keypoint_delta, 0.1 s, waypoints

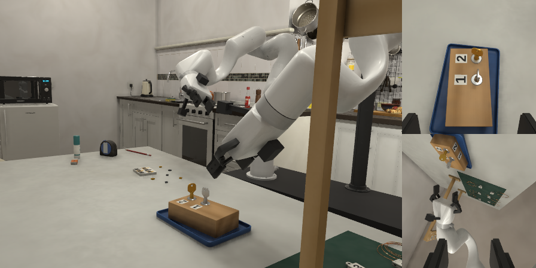R 9 67 1082, 28 43 -86, 79 40 46, 42. L 63 172 679, -47 76 44, 68 0 73, 89. Camera 325, 0 15 99, 100 -3 0

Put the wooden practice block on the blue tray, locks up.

done
